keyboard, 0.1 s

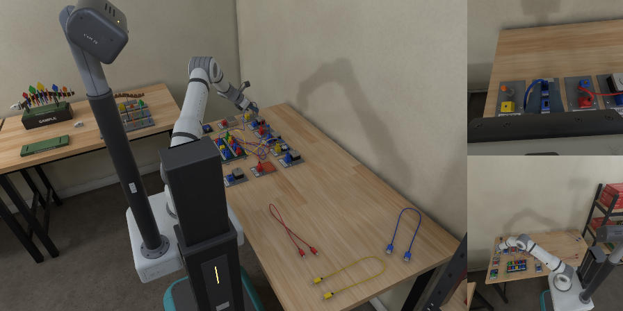R 58 807 1485, 66 70 28, 39 0 -92, 11. Base. Camera 910, -4 60 80, 100 7 0

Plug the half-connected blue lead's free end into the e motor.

> a7 f4 s2 x11
